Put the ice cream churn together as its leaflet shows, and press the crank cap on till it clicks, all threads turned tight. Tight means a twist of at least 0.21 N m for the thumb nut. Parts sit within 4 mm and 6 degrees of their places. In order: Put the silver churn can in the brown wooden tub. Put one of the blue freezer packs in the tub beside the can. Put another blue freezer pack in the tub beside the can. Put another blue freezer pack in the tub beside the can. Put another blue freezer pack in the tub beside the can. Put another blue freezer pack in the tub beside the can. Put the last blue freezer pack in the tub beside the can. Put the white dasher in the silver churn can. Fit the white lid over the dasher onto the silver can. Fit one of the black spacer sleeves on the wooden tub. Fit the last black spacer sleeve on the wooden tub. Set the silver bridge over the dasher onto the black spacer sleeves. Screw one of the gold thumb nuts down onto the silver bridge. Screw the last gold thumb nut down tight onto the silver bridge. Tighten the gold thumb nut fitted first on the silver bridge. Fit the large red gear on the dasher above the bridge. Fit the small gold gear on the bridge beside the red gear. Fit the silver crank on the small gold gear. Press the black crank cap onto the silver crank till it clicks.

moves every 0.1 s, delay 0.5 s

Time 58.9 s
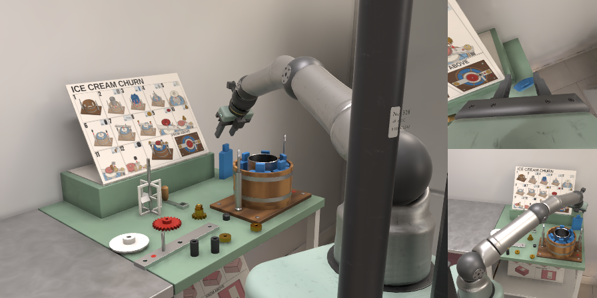C516 R498591615466577554585500553046e545530498

R500518500
R500511500
hold
hold
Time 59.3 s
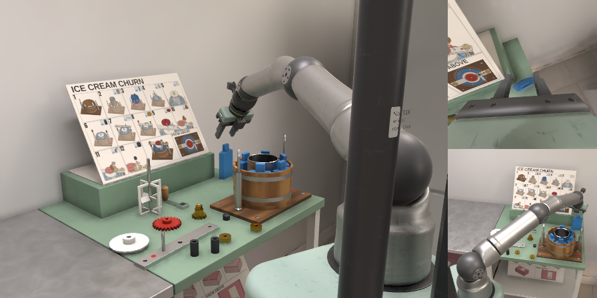C516 R499595615466577554585500553046e546533499

R500500499500500500467
hold
hold
hold
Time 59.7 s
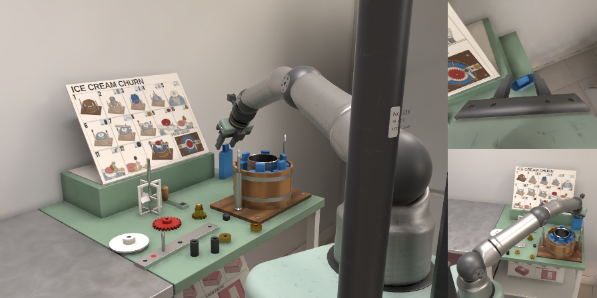C516 R499602616466577555585500552046e545536500

hold
hold
R500488501
R500476500
